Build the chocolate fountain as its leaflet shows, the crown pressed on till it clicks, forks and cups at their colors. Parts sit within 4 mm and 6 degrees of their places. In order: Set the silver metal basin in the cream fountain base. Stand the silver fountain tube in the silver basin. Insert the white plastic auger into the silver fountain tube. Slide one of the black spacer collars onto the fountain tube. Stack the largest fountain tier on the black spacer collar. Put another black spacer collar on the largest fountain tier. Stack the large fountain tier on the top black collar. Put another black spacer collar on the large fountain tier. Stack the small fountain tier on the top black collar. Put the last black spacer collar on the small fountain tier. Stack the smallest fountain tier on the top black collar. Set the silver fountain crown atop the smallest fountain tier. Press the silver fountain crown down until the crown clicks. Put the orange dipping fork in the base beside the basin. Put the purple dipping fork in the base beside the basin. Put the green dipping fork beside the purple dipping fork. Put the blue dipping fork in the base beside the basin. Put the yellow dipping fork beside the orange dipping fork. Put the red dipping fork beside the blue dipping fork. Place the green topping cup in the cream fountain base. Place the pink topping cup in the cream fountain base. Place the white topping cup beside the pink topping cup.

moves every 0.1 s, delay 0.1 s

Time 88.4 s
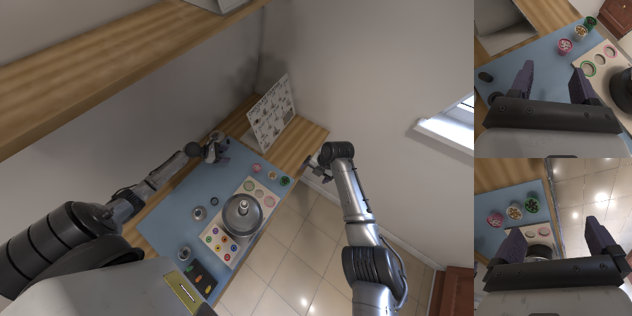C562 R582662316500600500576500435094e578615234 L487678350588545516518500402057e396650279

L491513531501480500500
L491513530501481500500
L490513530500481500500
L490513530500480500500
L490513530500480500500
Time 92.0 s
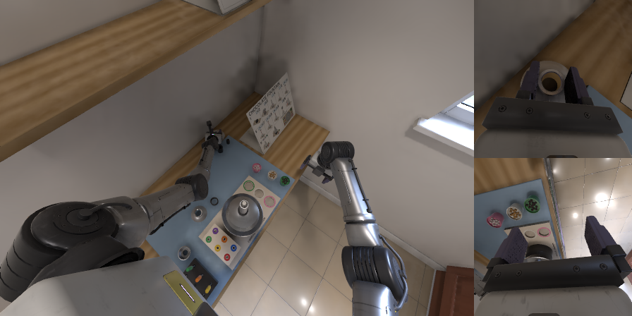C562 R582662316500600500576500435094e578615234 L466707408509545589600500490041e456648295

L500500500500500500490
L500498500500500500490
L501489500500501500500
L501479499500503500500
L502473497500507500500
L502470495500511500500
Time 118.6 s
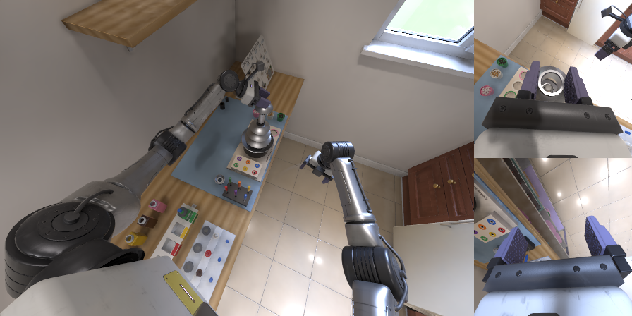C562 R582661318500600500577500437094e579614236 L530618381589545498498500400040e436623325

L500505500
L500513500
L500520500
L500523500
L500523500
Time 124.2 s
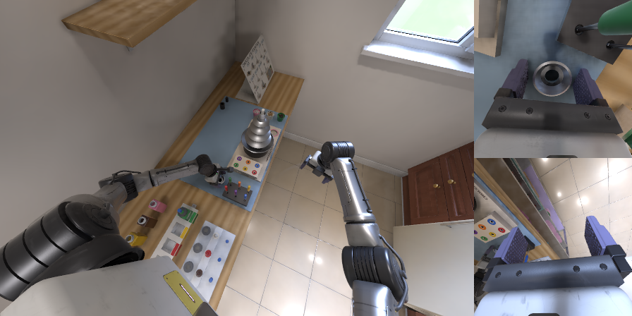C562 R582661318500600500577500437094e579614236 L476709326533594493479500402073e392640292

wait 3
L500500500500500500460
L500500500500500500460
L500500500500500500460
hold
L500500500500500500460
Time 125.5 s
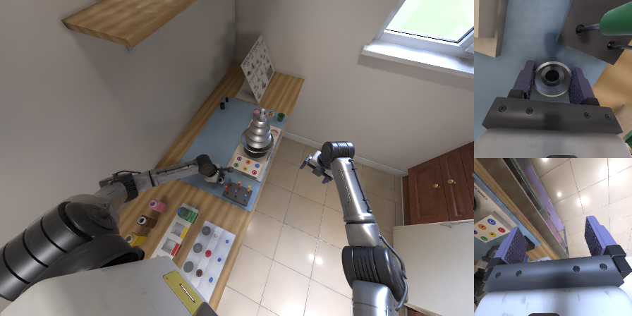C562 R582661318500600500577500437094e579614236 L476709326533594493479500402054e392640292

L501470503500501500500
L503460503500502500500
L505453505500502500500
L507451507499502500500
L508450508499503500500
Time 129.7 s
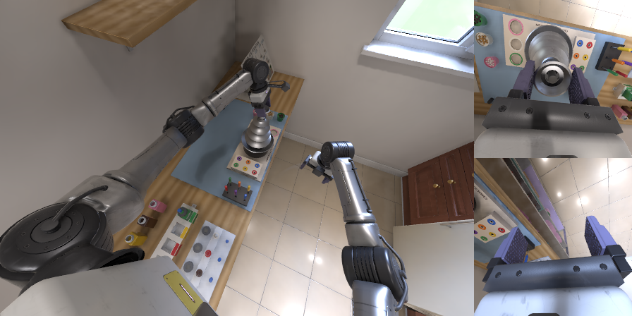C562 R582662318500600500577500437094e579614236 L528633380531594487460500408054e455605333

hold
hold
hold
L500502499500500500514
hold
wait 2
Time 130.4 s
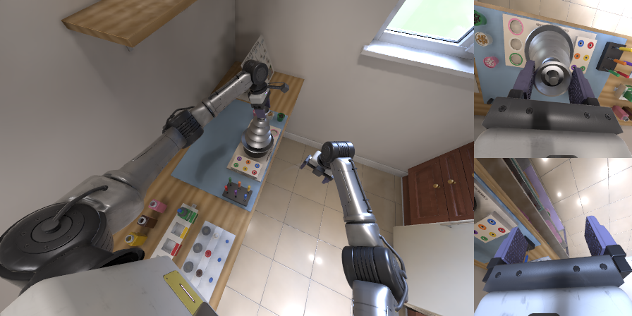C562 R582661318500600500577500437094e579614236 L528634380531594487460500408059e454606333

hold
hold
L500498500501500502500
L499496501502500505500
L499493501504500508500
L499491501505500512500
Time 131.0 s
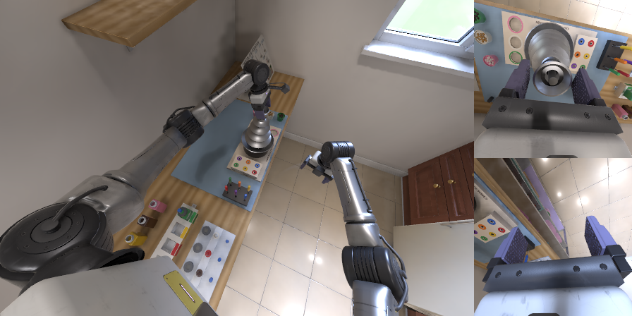C562 R582661318500600500577500437094e579614236 L528634380528595488460500408068e455605333

L498490500506500514500
L498490501506500514500
L498491501505500512500
L499493501504500509500
L499495500503500506500
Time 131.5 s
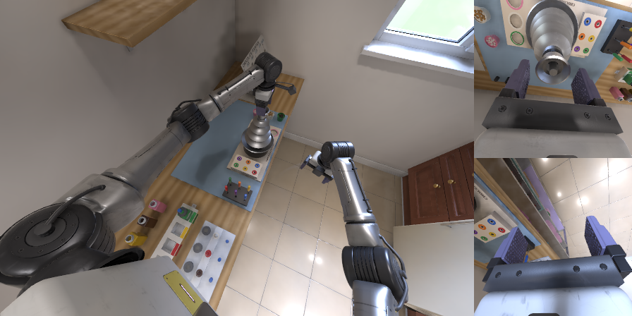C562 R582661318500600500577500437094e579614236 L527629381505600497460500408068e461598334

L499498500
hold
hold
hold
L500500500500500500475
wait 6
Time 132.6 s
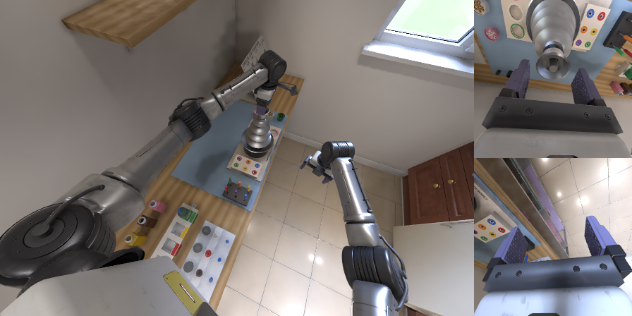C562 R582661318500600500577500437094e579614236 L527628381500600500460500408068e462597334

hold
hold
hold
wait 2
L500503500
L501508500
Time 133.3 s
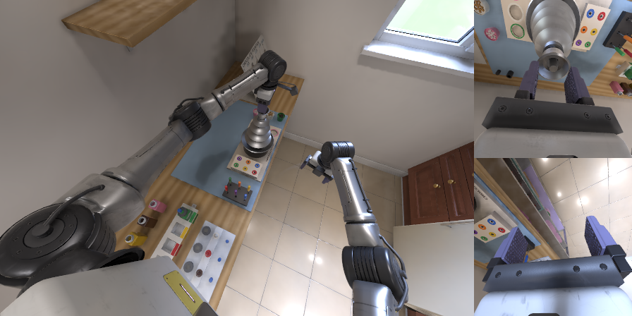C562 R582661318500600500577500437094e579614236 L527628381500600500460500408043e462597334

L501512500
L500512500
L500511500
L499516499
L499517498
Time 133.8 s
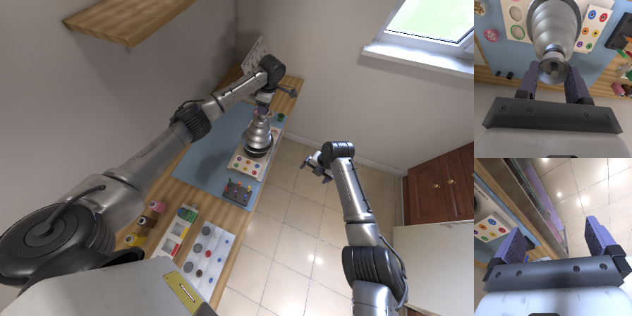C562 R582661318500600500577500437094e579614236 L527631382500600500460500408043e462598333

L498517497
L498513497
L498506497
L499498498
L499492499
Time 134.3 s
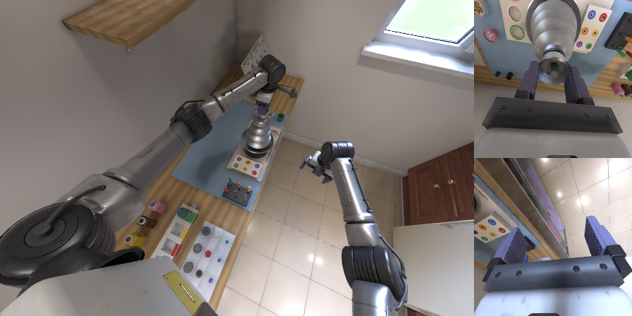C562 R582662318500600500577500437094e579615236 L527631381500600500460500408044e462598333

L500489500
hold
L500498500
hold
hold
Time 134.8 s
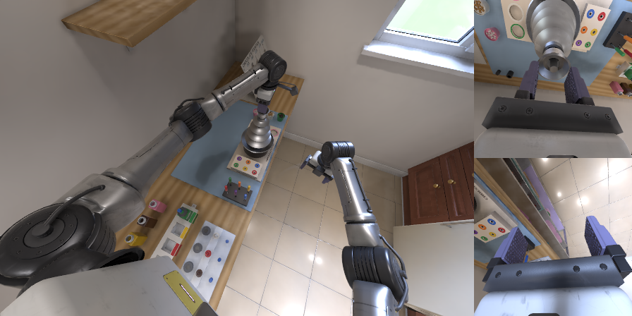C562 R582661318500600500577500436094e579614236 L527628381500600500460500408043e462597334

L500490500500500500487
L500482499500501500500
L498482493500503500500
L494490486500506500500e485501504
L490498477500509500500e475503506
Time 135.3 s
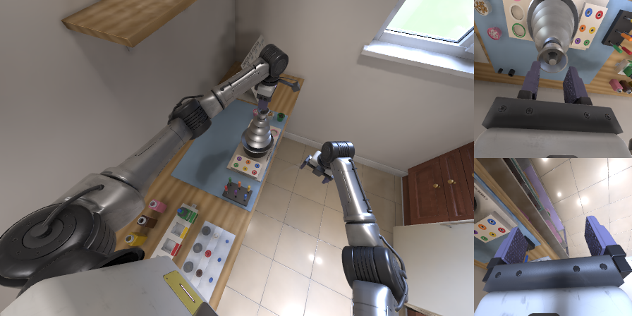C562 R582661318500600500577500437094e579614236 L527622380500600500458500409035e462596334

L488503471500512500500e469502507
L486511464500515500500e464502507
L484519458499517500500e463504505
L483525456499518500500e467510501
L484527458499519500500
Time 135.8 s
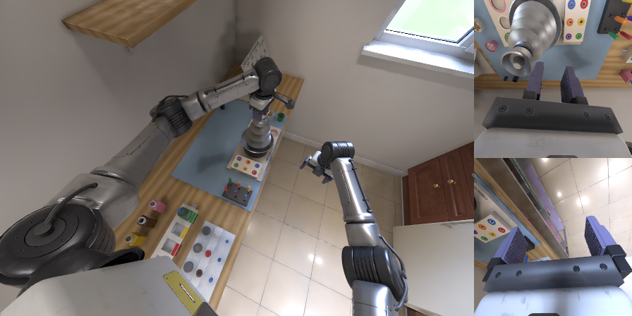C562 R582662318500600500577500437094e579614236 L520626363500600501438501422030e445597337

L484529459499519500500
L485531460499519500500
L485533462500518500500
L486534463500518500500
L486534464499518501500
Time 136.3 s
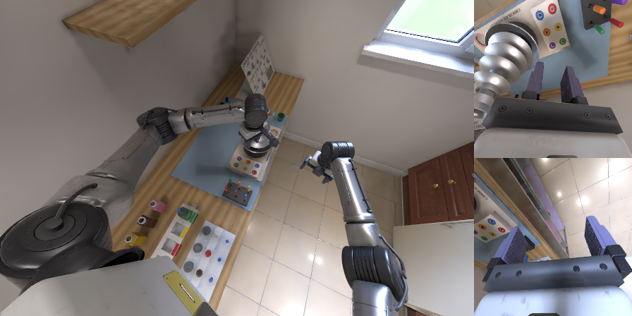C562 R582661318500600500577500437094e579614236 L512641342500600501415501447030e431606335

L487536466499519501500
L487537467500519500500
L488538468500518500500
L488539470500518500500
L490538473499517500500
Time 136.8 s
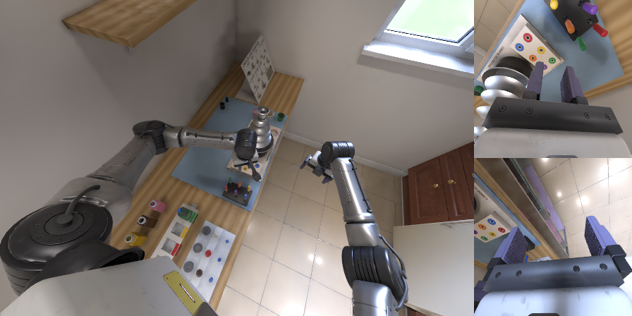C562 R582661318500600500577500437094e579614236 L505661323500600501402500479030e424615330

L492532479499514500500
L494524485500510500500
L497513493500506500500
L499504498
hold
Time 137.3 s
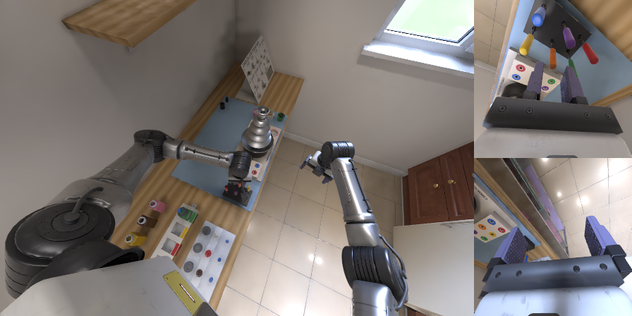C562 R582661318500600500577500437094e579614236 L501676313500600500400500502030e421621326

hold
L500512500
L500524500
L500528499
L500523500
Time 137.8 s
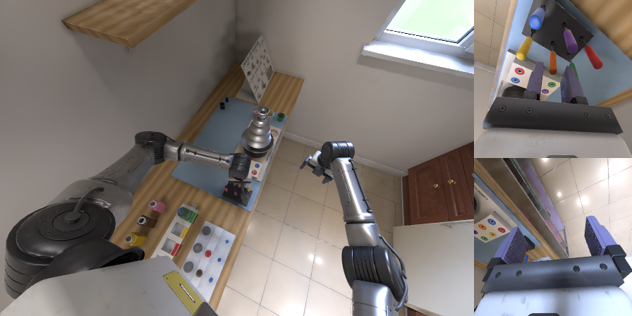C562 R582661318500600500577500437094e579614236 L501681313500600500400500502030e422623324

L500513500
L500505500
hold
hold
L500499500500500500470
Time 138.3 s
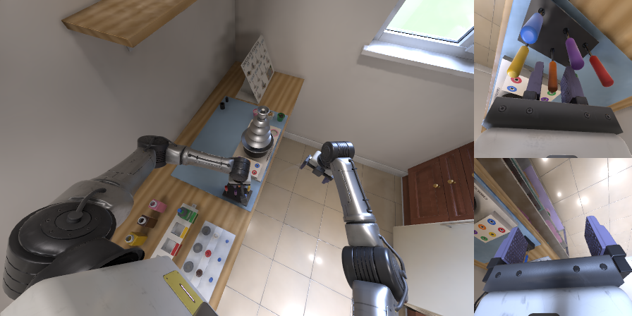C562 R582661318500600500577500437094e579614236 L501688313500600500400500502030e422625323

hold
hold
hold
hold
hold
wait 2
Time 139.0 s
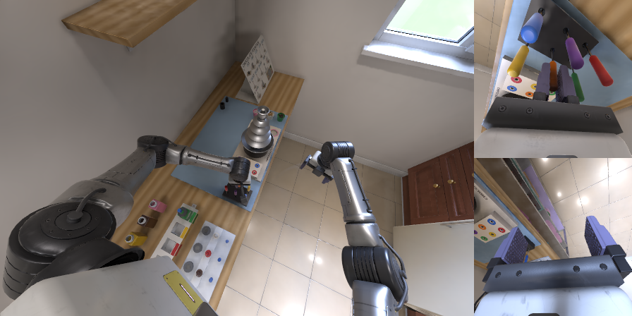C562 R582661318500600500577500437094e579614236 L501687313500600500400500502012e422625323

L500498500
L500488500
L501478501
L501475502500499500500
L501477503500498500500
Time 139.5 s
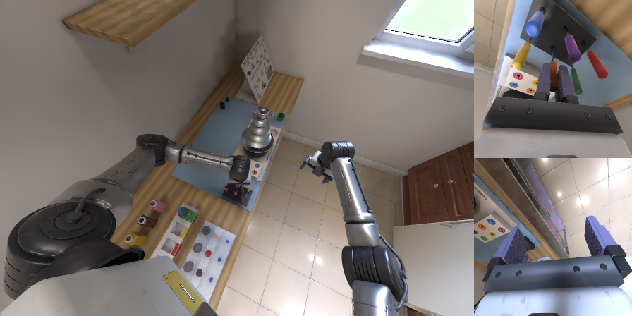C562 R582661318500600500577500437094e579614236 L502682313500600500400500503012e422623324

L503480509500496500500
L506484516500494500500
L509489526500492501500
L513492535500490501500
L516497543500488501500
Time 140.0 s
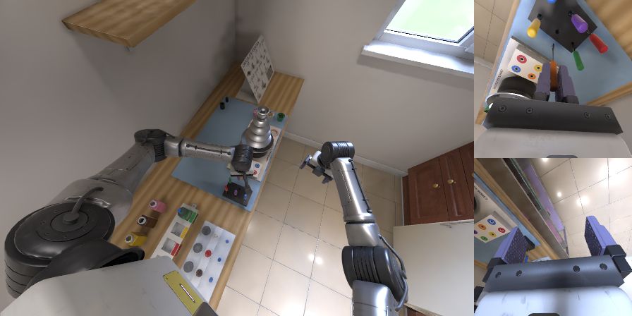C562 R582661318500600500577500437094e579614236 L504673320499600500400499493012e423620326

L517501546500487501500e519494506
L517503547500487501500e522494505
L516503545501487501500e523495503
L513502537501489500500
L510502527500493500500
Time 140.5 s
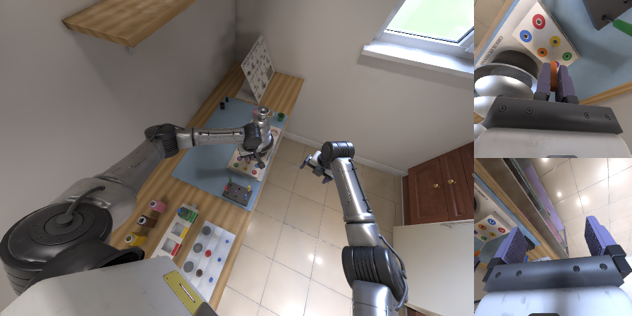C562 R582661318500600500577500437094e579614236 L512673344497600499405497470012e434617329

L505501514500496500500
L502500504
hold
hold
L499508500
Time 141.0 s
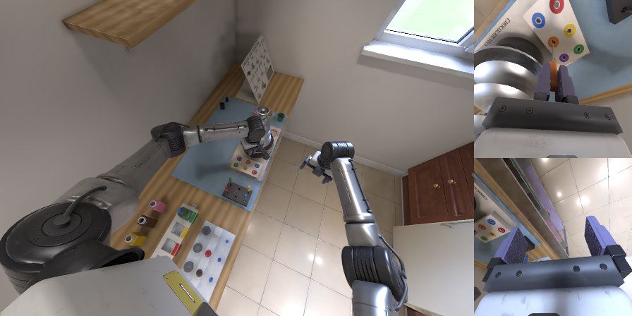C562 R582662318500600500577500437094e579614236 L515673351497600499407497463012e438617329

L499516500
L500519499
L501516500
L501514501
L501513500
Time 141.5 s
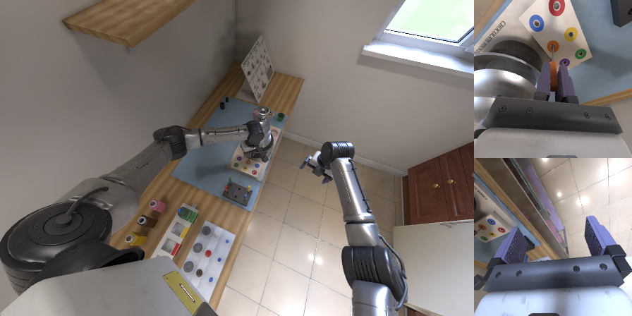C562 R582662318500600500577500437094e579614236 L515680351497600499407497463012e439619328

L500508500
hold
L500501500
hold
L500501500501500500518
hold
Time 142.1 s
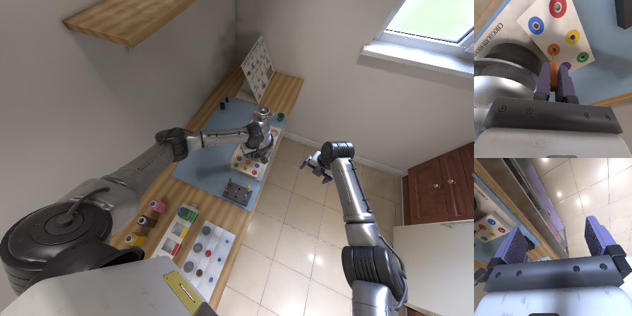C562 R582662318500600500577500437094e579614236 L515684352497600499407497463012e440621327

hold
hold
hold
hold
L500498500
L500488500
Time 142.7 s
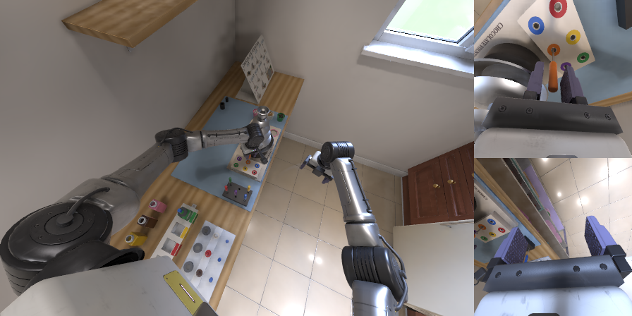C562 R582662318500600500577500437094e579614236 L515684352497600499407497463030e440621327

L500477500
L500472500
L500474498
L497480492499498500500
L493485485500495500500e487496503
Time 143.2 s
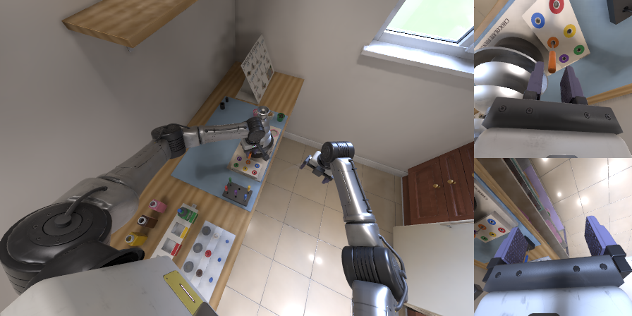C562 R582662318500600500577500437094e579614236 L515673351497600500407497463030e438617329

L490491474500493500500e483499501
L487496465500492500500
L484501457500491499500
L482506452500490499500
L481509451500489499500
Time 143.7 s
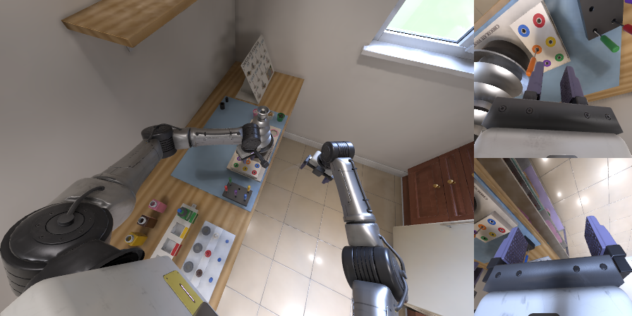C562 R582661318500600500577500437094e579614236 L509669336498600500412498452030e429618328

L482511452500489500500
L482512453500489500500e484513488
L483512455500490499500e485512488
L486509463500492499500
L490506472500494500500
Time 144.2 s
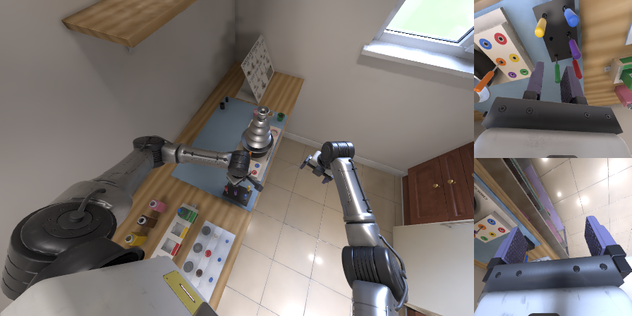C562 R582661318500600500577500437094e579614236 L500674310500600500424500435030e419626321

L495503485500496500500
hold
hold
hold
L500513500
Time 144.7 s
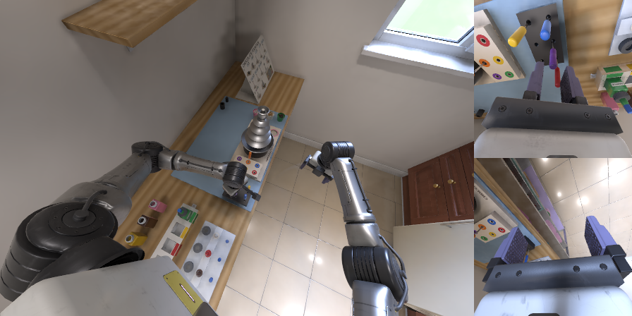C562 R582661318500600500577500437094e579614236 L497676303500600501428501431030e417628319

L500525500
L500528499
L500523500
L500514500
hold
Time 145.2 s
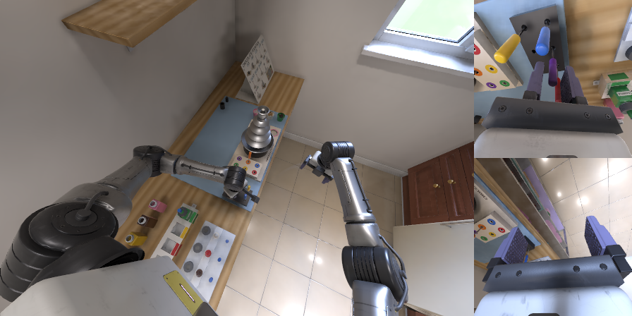C562 R582661318500600500577500437094e579614236 L497686303500600500428500431030e417632316

hold
hold
hold
L500500500500500500470
hold
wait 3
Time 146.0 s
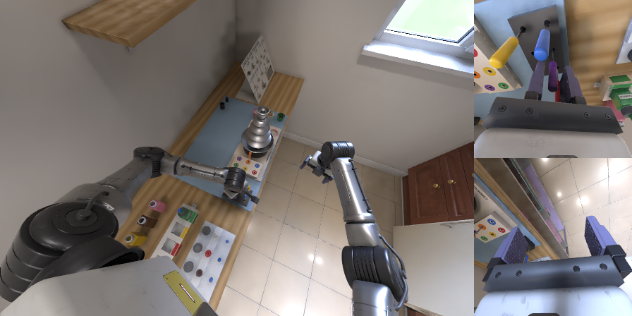C562 R582661318500600500577500437094e579614236 L497687303500600500428500431023e417632315

hold
hold
hold
L500498500
L500488500
L500477501e501491508
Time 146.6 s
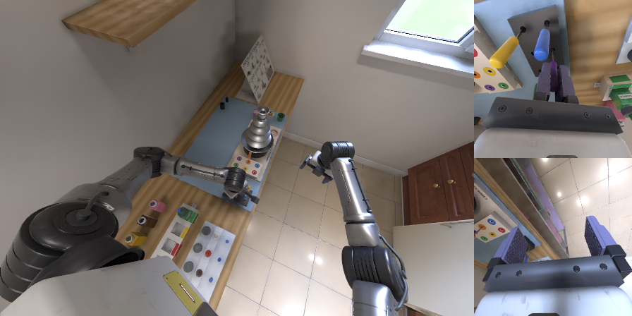C562 R582661318500600500577500437094e579614236 L497687303500600500428500431012e417632315

L501474502e501489510
L501477505500501500500
L501482511500503500500
L501485520500505500500
L502488532500507500500
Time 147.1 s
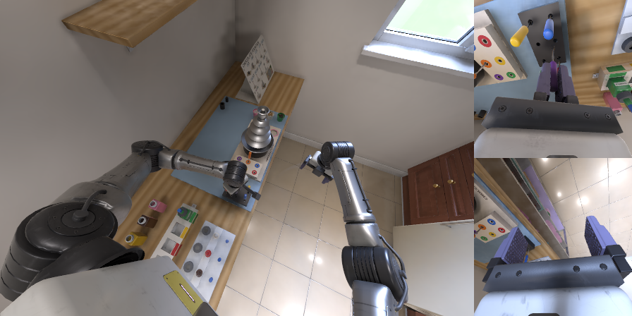C562 R582662318500600500577500437094e579614236 L497676305500600501427501432012e417627320

L503491541500509500500
L504495547501510499500
L504499550501510499500
L504501552501510499500
L504502552501510499500
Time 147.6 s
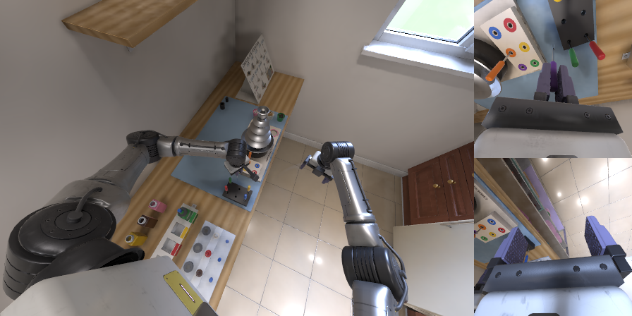C562 R582662318500600500577500437094e579614236 L499672327501600501416501445012e417620325

L504503551501511499500
L504503548500510499500
L503502539500508500500e511491507
L502501528501506500500
L501500515
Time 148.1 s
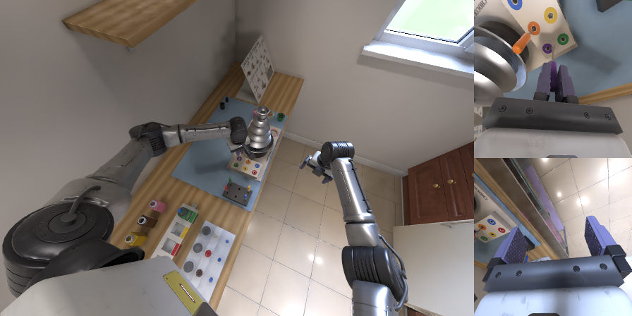C562 R582662318500600500577500437094e579614236 L500673353503600501408503461012e422615329

hold
hold
hold
L500508500
L500516499
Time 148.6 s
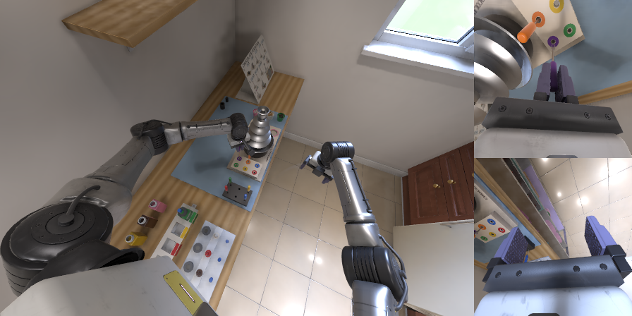C562 R582662318500600500577500437094e579614236 L501673356503600502407503463012e423614330

L500519498500501500500
L500517499
L499515500
L499513500
L499508500
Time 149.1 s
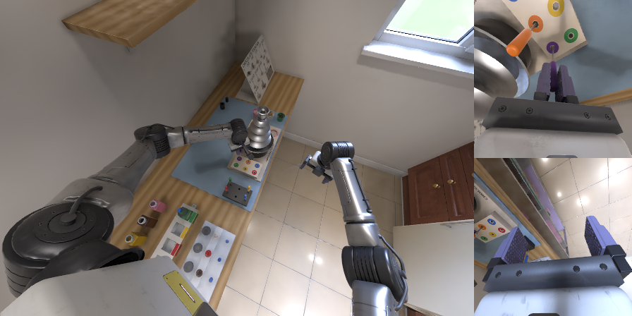C562 R582662318500600500577500437094e579614236 L501682356503600501407503464012e424618328

hold
hold
L499501500500500500518
hold
hold
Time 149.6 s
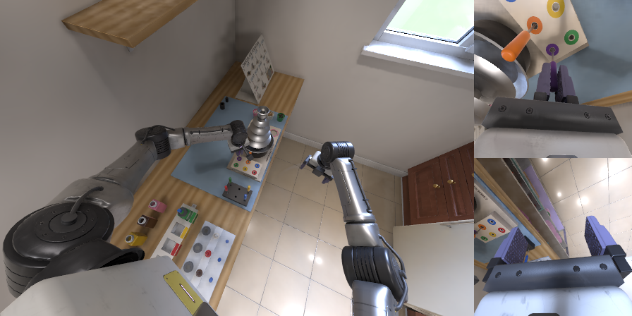C562 R582662318500600500577500437094e579614236 L500684356504600501407504464012e425619327

hold
hold
hold
L500493500
L500481500
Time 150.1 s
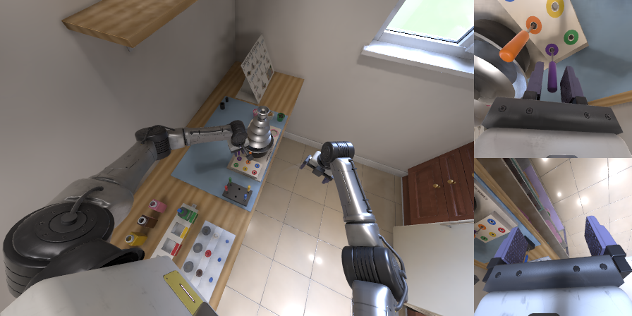C562 R582662318500600500577500437094e579614236 L500684356503600501407503464030e424619327

L500473500
L500472499
L499476495499502501500
L497482489500504501500
L495489481500506500500
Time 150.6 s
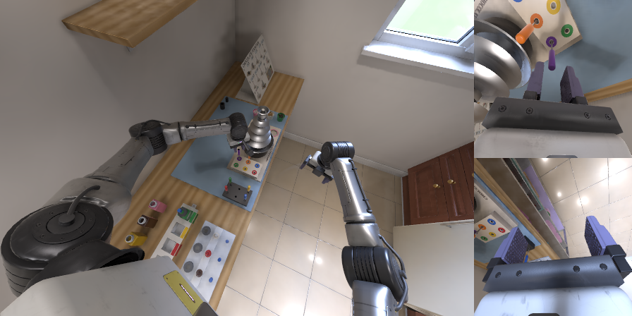C562 R582662318500600500577500437094e579614236 L500671355503600501406503466030e422614330

L492495472499508501500e486496500
L489501463499510501500e485498498
L488506456500513501500e484502495
L486512451500514501500e485505493
L486515451499514501500
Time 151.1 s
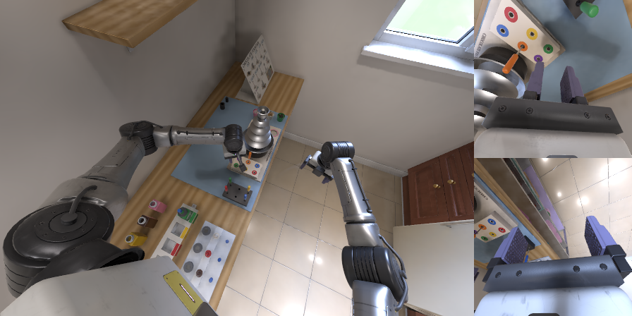C562 R582662318500600500577500437094e579614236 L495670336501600501401502484030e414613329

L487514457499513501500
L491511466500510501500
L494506478500506501500
L497503490
hold
